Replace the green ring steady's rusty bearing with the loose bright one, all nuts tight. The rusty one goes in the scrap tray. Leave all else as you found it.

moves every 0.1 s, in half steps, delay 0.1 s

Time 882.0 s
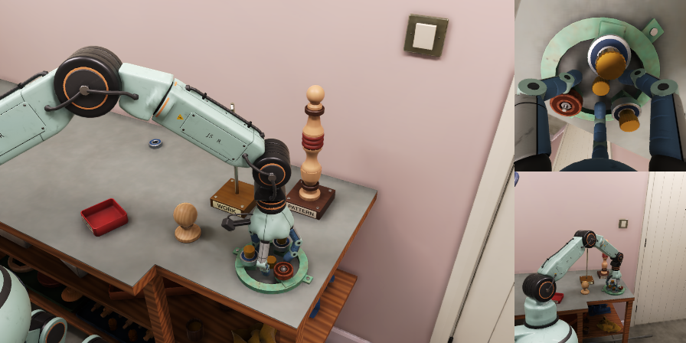C535 R505689432500600499534501594054t500465646i530518646m470517646e430583431

R503450492500508500500
R508464485500522500500
R516478479500532500500
R516492476500534500500
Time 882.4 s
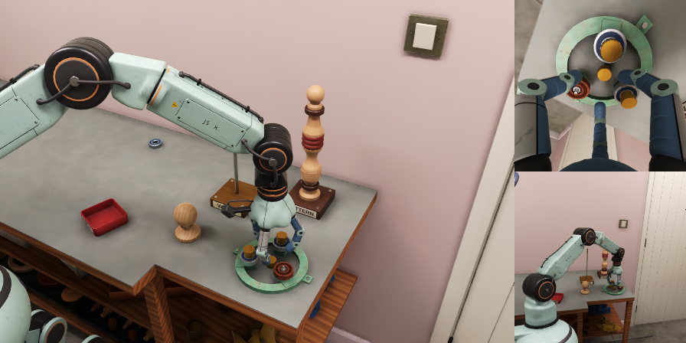C535 R506680430500600499542500591054t500465646i530518646m470517646e428579430

R513498476500536500500
R513502478500536500500
R513508478500534500500
R512514480502532499500
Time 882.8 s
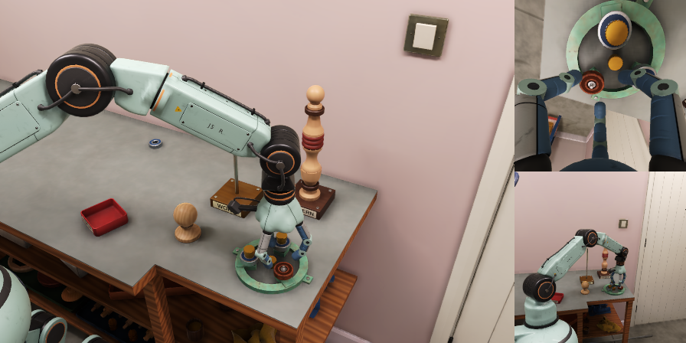C535 R509679425500600499564501577054t500465646i530518646m470517646e430581427

R508518485502528499500
R506524492500522500500
R503526497500516500500
R502524499
